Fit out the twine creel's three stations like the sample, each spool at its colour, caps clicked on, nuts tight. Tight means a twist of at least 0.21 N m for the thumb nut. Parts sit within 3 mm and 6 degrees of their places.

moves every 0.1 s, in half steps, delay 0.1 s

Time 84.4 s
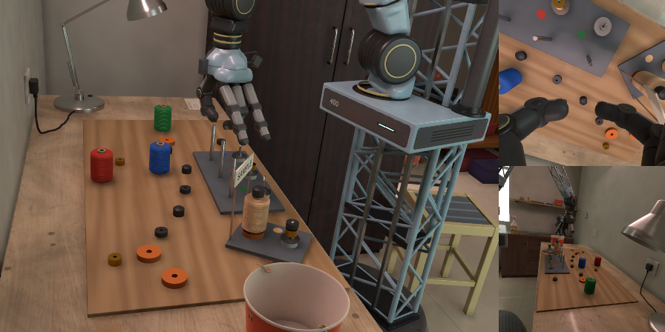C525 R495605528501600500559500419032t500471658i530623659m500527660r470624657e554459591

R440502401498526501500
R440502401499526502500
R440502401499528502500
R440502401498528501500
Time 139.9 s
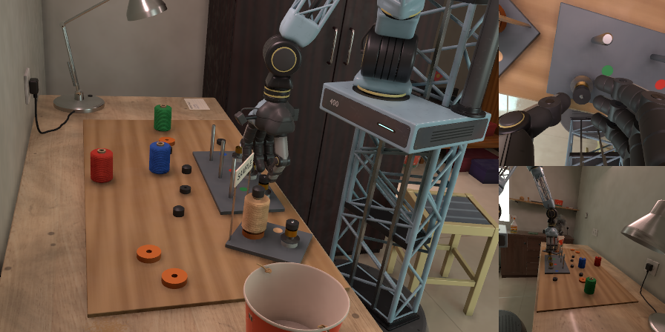C525 R526633539500600500445500584030t500472676i530525678m500526678r470526678e582463550

R500500500498392499500e470490533
R499500502500392500500
R502500501500390500500
R500498500500390500500
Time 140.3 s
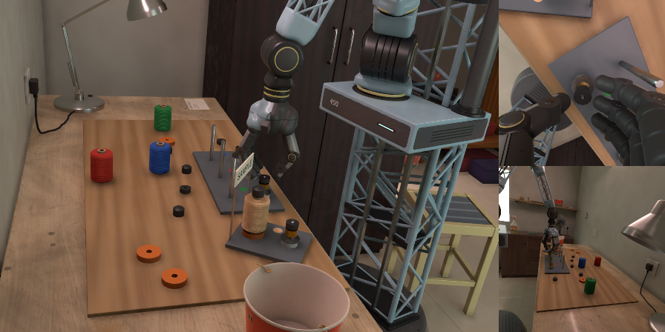C525 R527634539500600500401500511030t500472676i530525678m500526678r470526678e575461559

R498498501500390500500
R500500500500392500500
R500500500500392500500
R500500500500392500500
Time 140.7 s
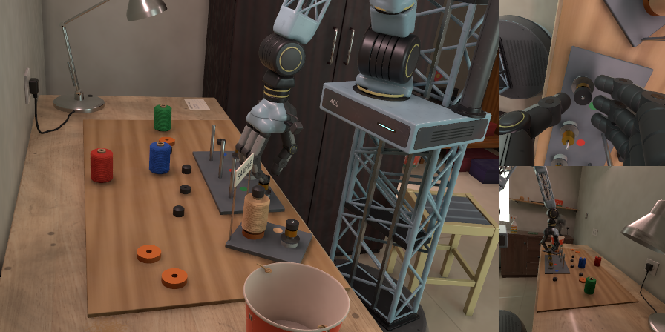C525 R527633539500600500423500437030t500472676i530525678m500526678r470526678e569459566

R500500500500390500500
R500500500502390501500
R500500500502392501500
R500498500500392500500
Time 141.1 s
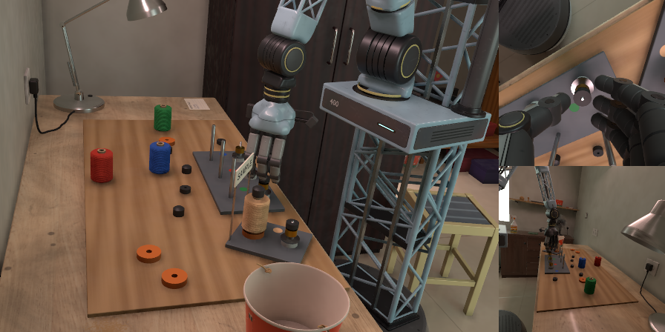C525 R527633539500600500481500402030t500472676i530525678m500526678r470526678e565459570

R500500500500392500500
R499500502500390500500
R500500500500390500500e475502524
R500500500500392500500
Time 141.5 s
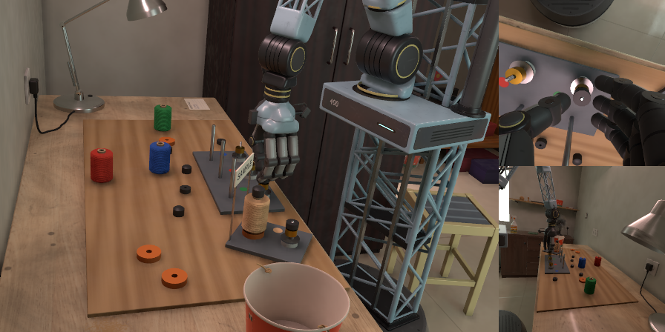C525 R527633539499600500565501424030t500472676i530525678m500526678r470526678e559459578

R500500500500392500500
R500500500500392500500
R500500500500390500500
R500500500500390500500
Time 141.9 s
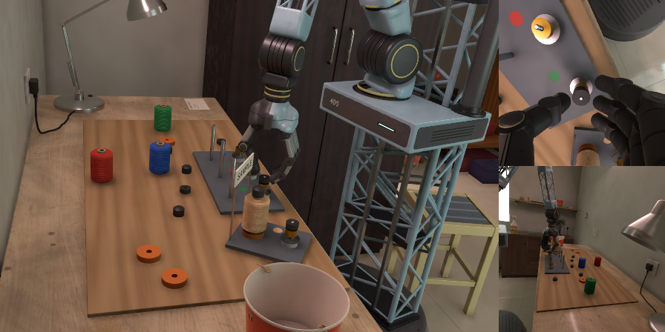C525 R526633539500600500600500492030t500472676i530525678m500526678r470526678e553460584

R500504500502398501500
R498514499500422500500
R498524499500450500500t500502500i500499500m500498500r500498500
R498522499500478500500t500505500i500496500m500495500r500495500
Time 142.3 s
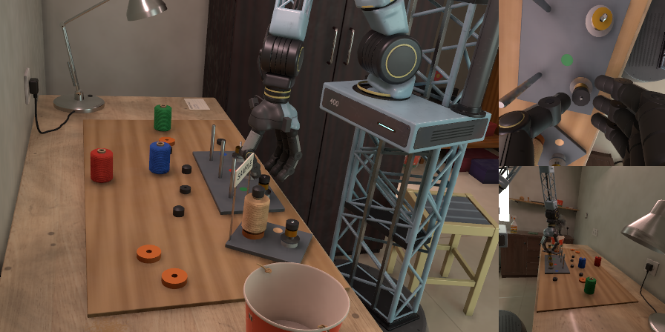C525 R526635539500600500584500554030t500472676i530525678m500526678r470526678e546463587

R500514500500494500500t500505500
Rt500505500i500496500m500495500r500495500
Rt500500499i500496501m500501500
Rt500503499i500501500m500498499r500499500
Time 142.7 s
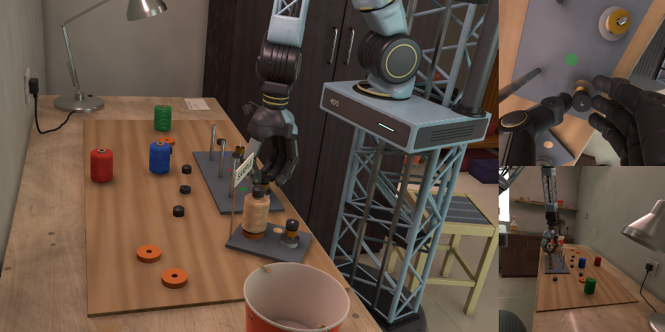C525 R526638539500600500581500559024t500476676i530522678m500523678r470521678e544464586

Rt500506498i500500499m500496499r500499499
R500500500500510500500t500509498i500499499m500495499r500498499
R500500500500550500500
R500500500500592500500i500498500m500494499e532492465
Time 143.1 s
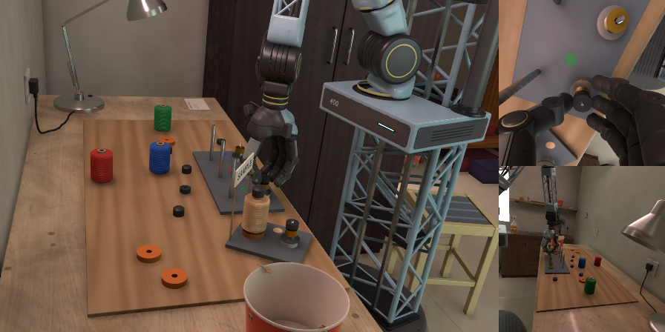C525 R526638539500600500584500554023t500477676i530520677m500523678r470518677e545464586

R502500501500612500500i500498500r500498500
R502500501500616500500m500493498
R501500502500618500500
R501500502500618500500m500494498
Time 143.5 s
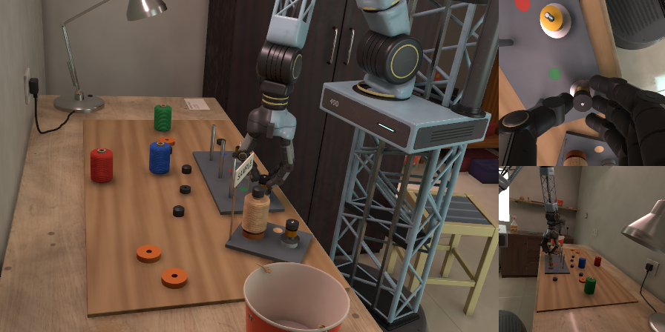C525 R526638539500600500595500468022t500477676i530518677m500522678r470517677e552462577

R502500501500616500500
R502500501500616500500
R502500501500616500500
R502500501500616500500e530500465
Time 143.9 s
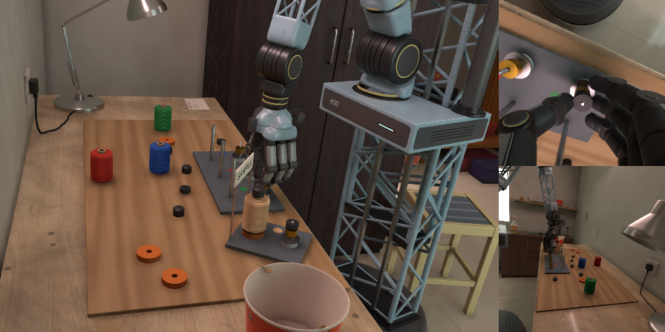C525 R526638539500600500550501413022t500477676i530518677m500522678r470516677e557462573

R500500500500616500500
R501500498500618500500t500508498i500499500m500493498r500499500
R501500498500618500500
R501500498498616499500
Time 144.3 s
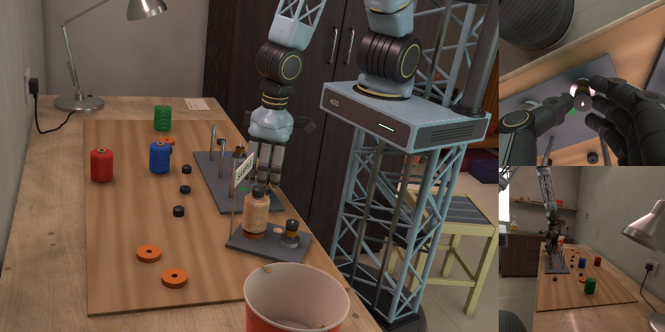C525 R526638540500600501460501408022t500478676i530518677m500523678r470516677e564462564

R501500498498616499500t500508497e532504465
R499500498500616500500
R499502498500616500500
R498500499500616500500t500507498
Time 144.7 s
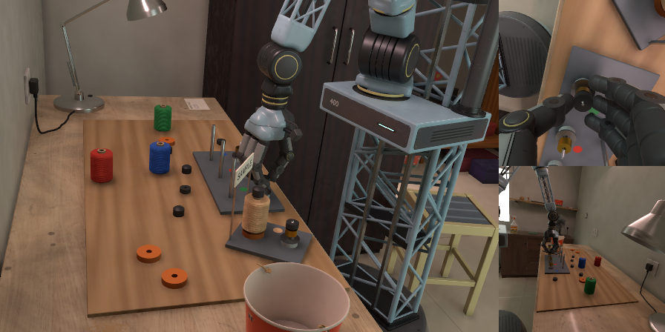C525 R526638539501600500409501458022t500478676i530517677m500523679r470515677e568462559

R498500499500616500500
R499502498502616501500
R498502499502614501500
R498500499499612502500
